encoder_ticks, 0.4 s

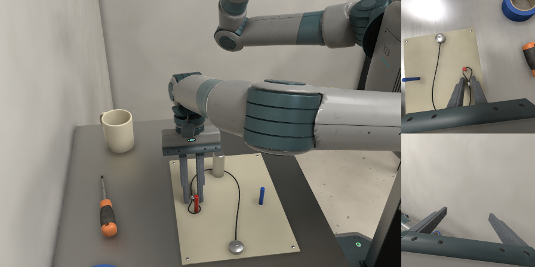R joints 64 38 -8 135 -124 86 39, 605 -218 459, 88 48 -7, 46 -88 -14, 128. L joints 103 10 -115 92 -80 84 168, 593 55 18, 0 29 -96, 100 0 0, 21. Torso joints 640. Camera 680 759 727, -12 -80 -59, -99 14 1
2774,2485,1952,3581,633,3022,2493,128,3223,2157,743,3099,1132,3002,3961,21,640

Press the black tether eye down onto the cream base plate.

2774,2485,1952,3581,633,3022,2493,128,3231,2159,748,3100,1139,3009,3958,20,640
